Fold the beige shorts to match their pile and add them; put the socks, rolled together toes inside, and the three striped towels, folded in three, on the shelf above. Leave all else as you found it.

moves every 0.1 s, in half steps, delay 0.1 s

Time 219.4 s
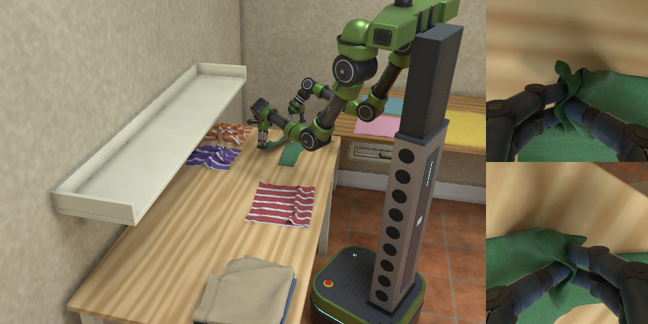C530 R565770804500600501596500529000t500495641i512508644m488508644e645722751 L522770761500600500528500596000t500506641i512492644m488492644e571718678

R562502481 L562502481
R562502481 L562504481
R562504481 L560504481
R560504481 L560504481
R558504481 L558504481
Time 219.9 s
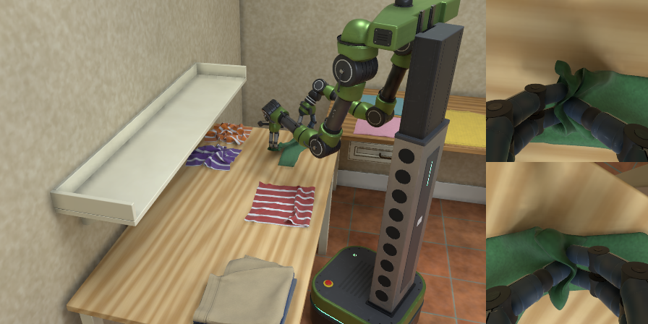C530 R579770800500600500596500529000t500495641i512508644m488508644e655725744 L535770757500600500528500596000t500506641i512492644m488492644e579722670

R549508483 L551508484
R538514488 L541514486
R532518491 L532518489
R530520490 L528518492
R528520490 L528520490
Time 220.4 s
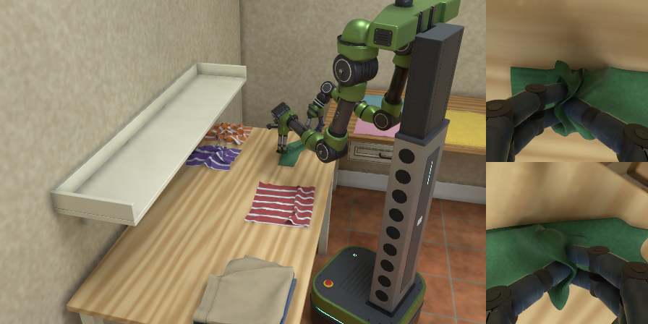C530 R589774797500600500596500529000t500495641i512508644m488508644e663727737 L546774754500600500528500596000t500506641i512492644m488492644e586725664

R528520490 L528520490
R522518491 L522518491502500500500
R515518494 L515518494
R509520495 L509520497
R507520497 L507520497
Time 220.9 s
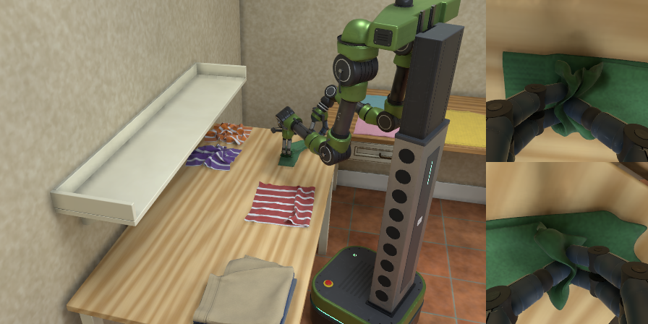C530 R594778795500600500596500529000t500495641i512508644m488508644e665727734 L550778753500600500528500596000t500506641i512492644m488492644e588726661

R507520497 L507520497
R507518497 L507518497
L507512497
R504504499
hold
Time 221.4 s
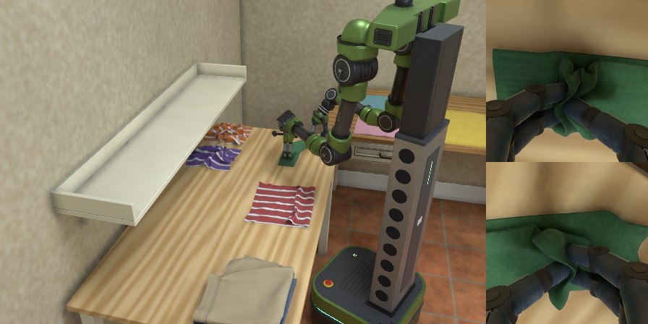C530 R595782795500600500596500529000t500495641i512508644m488508644e666727733 L551782752500600500528500596000t500506641i512492644m488492644e589726660

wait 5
R500500498 L500500498
R500502498 L500502498
hold
R502500498t500513494i500489495m500489495 L500500498t500488494i500511495m500511495
R504496499t500504499i500496499m500496499 L501498496t500497500i500504499m500504499
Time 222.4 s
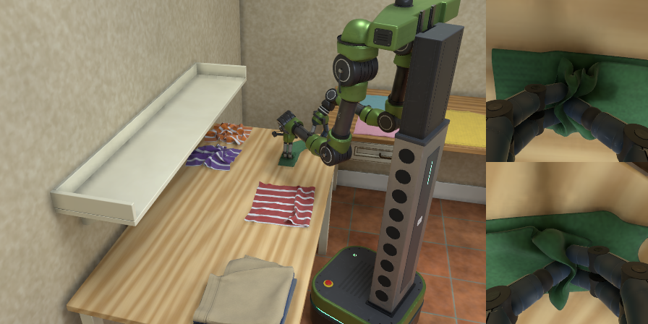C530 R595782795500600500596500529000t500494641i512508644m488508644e666727733 L551782752500600500528500596000t500506641i512492644m488492644e589726660

R506496501t500490503i500507502m500507502 L499496492t500510504i500493502m500493502
R508496501t500489504m500507502 L499496492t500511504
R508498501t500483504i500513502m500513502 L499498492t500517504i500486502m500487502
R508498499t500492502i500506501m500506501 L499498492t500508501i500494501m500494501
R508500499t500492500i500508500m500508500 L499498492t500508500i500492500m500492500
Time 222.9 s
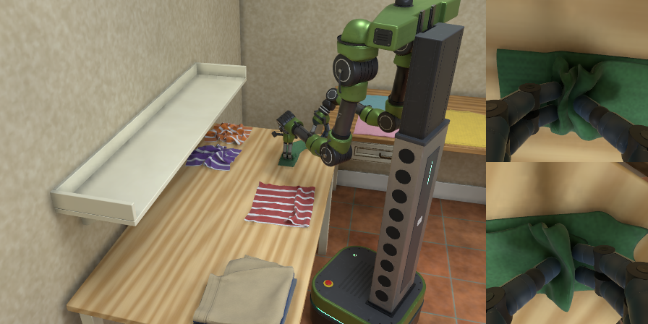C530 R596782796500600500596500529015t500483645i512515646m488515646e666727733 L551782751500600500528500596015t500517645i512485646m488485646e589726659

R508498499t500499500i500502500m500501500 L497498491t500501500i500499500m500499500
R508498499t500495500i500507500m500506500 L497500491t500505500i500494500m500494500
R508498501t500499500i500501500m500501500 L499500492t500501500i500498500m500498500
Rt500494500i500507500m500507500 L499498492t500506500i500493500m500493500
R506500501t500498500i500501500m500502500 L499498492t500501500i500498500m500498500
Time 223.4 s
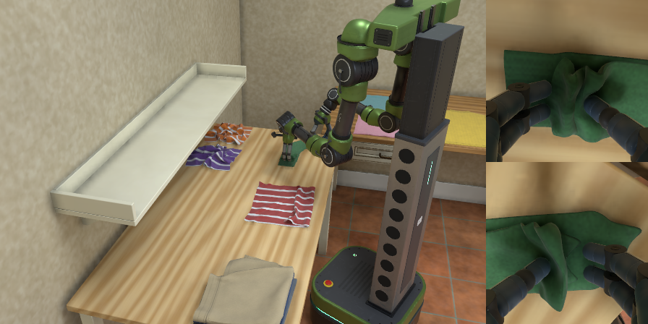C530 R597782796500600500596500529030t500476646i512523647m488523647e667727732 L550782750500600500528500596031t500525646i512477647m488477646e589726658

R508500501t500494500i500507500m500507500 L499498492t500506500i500493500m500493500
R508498499t500499500i500501500m500501500 L499500492t500501500i500499500m500499500
R508498499t500494500i500507500m500507500 L499498492t500507500i500493500m500493500
R508498501t500498500i500501500m500501500 L499498492t500502500i500499500m500499500
R508498501t500493500i500507500m500507500 L499498492t500507500i500493500m500493500
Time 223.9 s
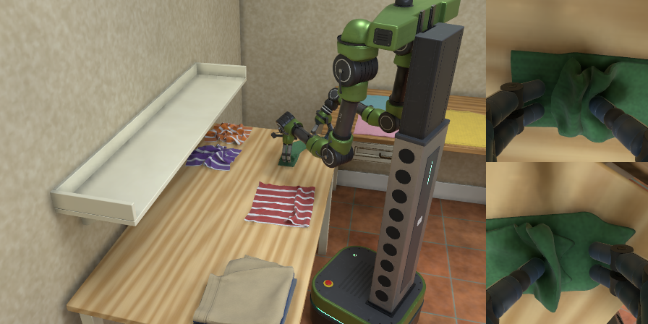C530 R599782796500600500596500529043t500469646i512529647m488529647e667727732 L550782748500600500528500596044t500531646i512470647m488470647e590726657

R506498501t500498500i500501500m500501500 L499500492t500501500i500499500m500499500
R506498499t500493500i500508500m500508500 L499500492t500507500i500493500m500493500
R508500499i500506500m500506500 L499500492
L499498492m500495500
hold
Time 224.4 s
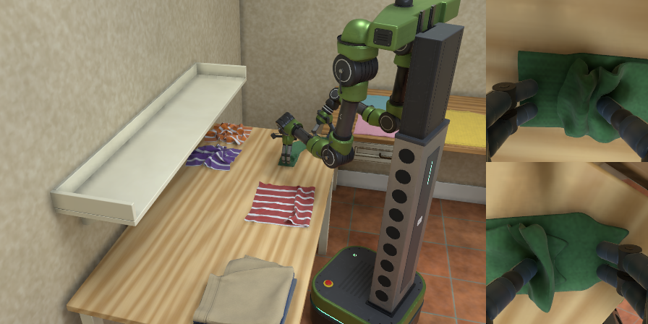C530 R600782797500600500596500529058t500462646i512537647m488537647e668727731 L549782747500600500528500596057t500538646i512464647m488464647e590726656

R502498500
hold
L500500500
hold
hold
L500496498t500499500i500501500m500501500
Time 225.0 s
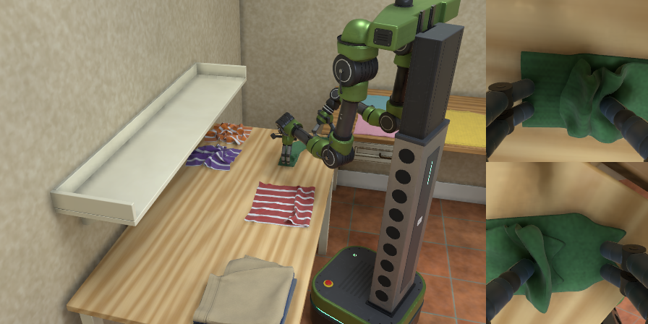C530 R601782797500600500596500529060t500461646i512538647m488538647e668727732 L549782746500600500528500596060t500539646i512463647m488462647e590726656

L502488500498500500500t500497500i500502500m500502500
L502476502t500490498i500507499m500507499
L503468505496500501500t500497500i500502500m500502500
L503468505496500501500t500491498i500508499m500508499
L508476513t500499500i500503500m500503500
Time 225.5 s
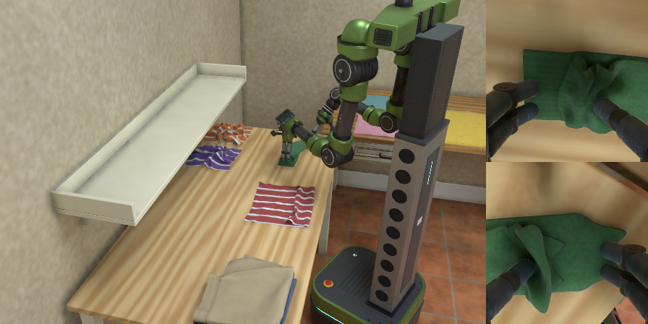C530 R601782797500600500596500529060t500461646i512538647m488538647e668727732 L549777747499600498528502596048t500532645i512467646m488467646e590726658

L511484522t500495500i500504500m500504500
L512490528t500502501i500500501m500500501
L512494530
L510502526i500499500
L509510522
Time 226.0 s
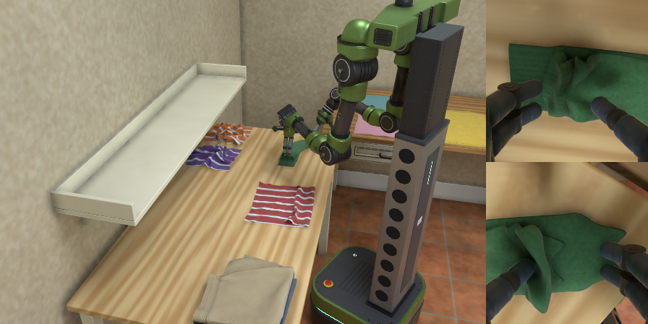C530 R601782797500600500596500529060t500461646i512538647m488538647e668727732 L551775753499600497528503596045t500531645i512470647m488470647e588726661

hold
hold
L502500500
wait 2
L500502498
L500506498
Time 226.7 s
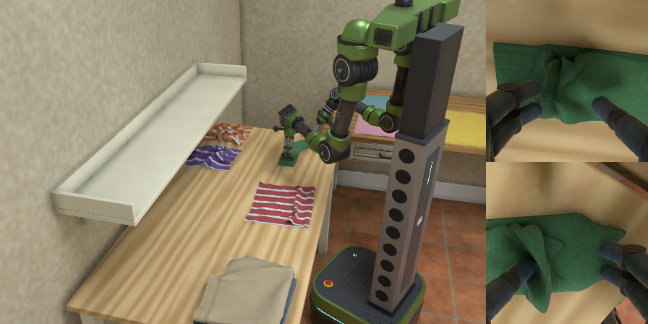C530 R601782797500600500596500529060t500461646i512538647m488538647e668727731 L552777755500600498528502596045t500532645i512469647m488470647e588725663

L500508498
L500510498
L500512498
L502512498
L502510498
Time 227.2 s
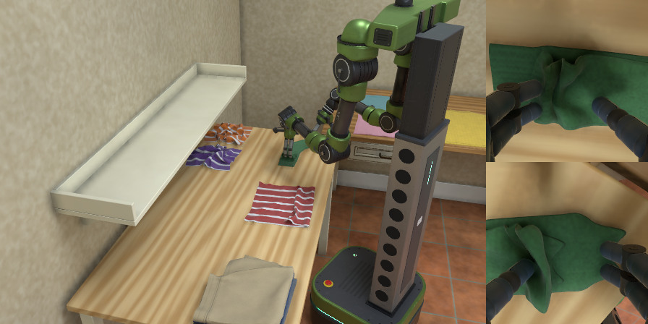C530 R601782797500600500596500529060t500461646i512538647m488538647e668727732 L552779755500600498528502596045t500532645i512469647m488470647e588725663

L502510498
L500510498
L500512498
L500510498
hold
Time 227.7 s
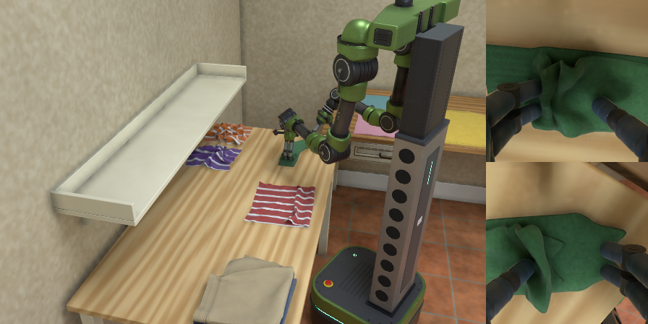C530 R601782797500600500596500529060t500461646i512538647m488538647e668727732 L552782755500600498528502596045t500532645i512469647m488470647e588725663

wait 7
L500500498
L500502498
L500504498
hold
L500504498t500502500i500498500m500498500
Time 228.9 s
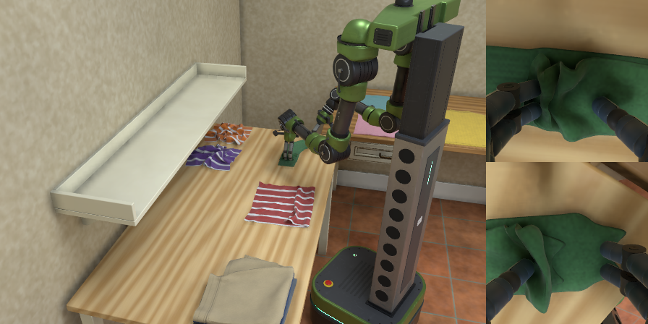C530 R601782797500600500596500529060t500461646i512538647m488538647e668727732 L552783755500600498528502596045t500532645i512470647m488470647e588725663

Lm500497500
L501502494t500505500i500496500m500495500
L499502492t500505500i500495500m500495500
L499502492t500507500i500494500m500496500
L499502492t500507501i500494500m500497500
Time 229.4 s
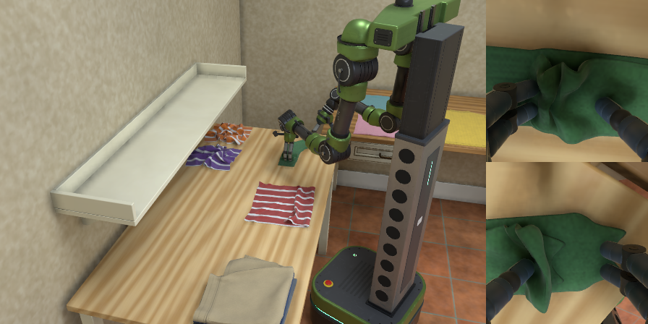C530 R601782797500600500596500529060t500461646i512538647m488538647e668727732 L552783754499600498528502596053t500535645i512466646m488465647e588725662

L499502492t500508501i500493500m500496500
L499502492t500507500
L499502492t500509500m500495500
hold
L499500494t500508500i500497500m500495500
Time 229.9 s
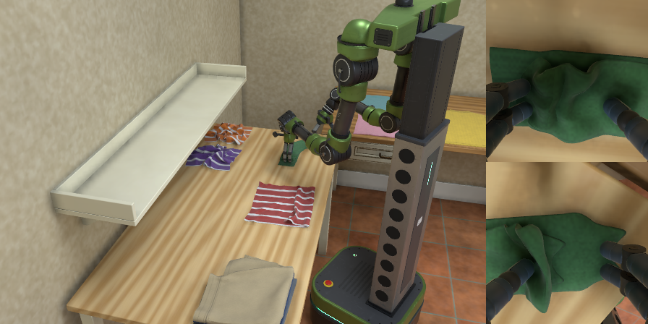C530 R601782797500600500596500529060t500461646i512538647m488538647e668727732 L552783753500600498528502596067t500544645i512459646m488460647e588726661

L499502494
L499502492t500507500i500496500m500495500
L499500492m500497500
L499500492t500506500i500496500m500495500
L499502492
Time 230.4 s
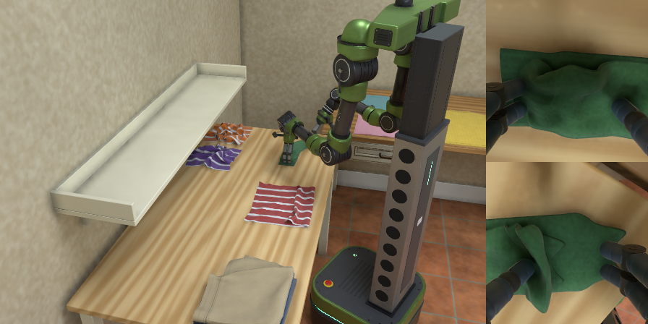C530 R601782797500600500596500529060t500461646i512538647m488538647e668727732 L551783752500600498528502596079t500551645i512455646m488455647e589726660

Lt500505499i500495500m500495500
L501502492
L501502492t500503500
Lt500501500m500498500
L501502496t500500501
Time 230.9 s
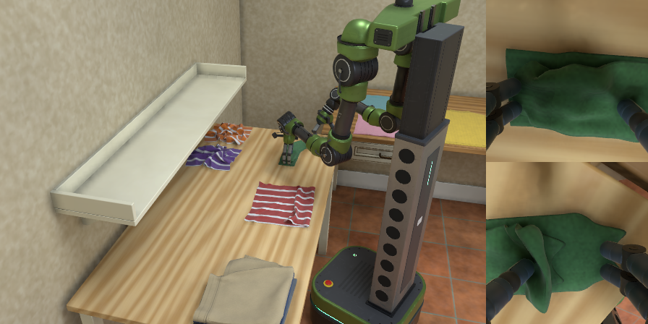C530 R601782797500600500596500529060t500461646i512538647m488538647e668727732 L551783751499600498528502596088t500556645i512451646m488451647e589726660

Lt500498501
Li500501500m500500499
Lt500494500i500504500m500503500
Lt500490500i500507500m500506500
Lt500488500i500508500m500508500
Lt500491500
Lt500494500i500505500m500505500
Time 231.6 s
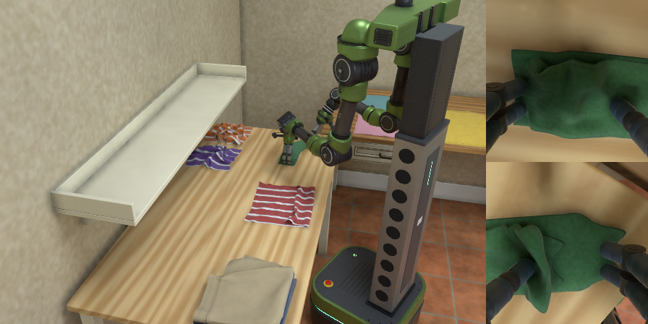C530 R601782797500600500596500529060t500461646i512538647m488538647e668727732 L551783751500600498528502596073t500547645i512457646m488456646e589726659

Lt500495500i500505500m500505500
hold
hold
hold
hold
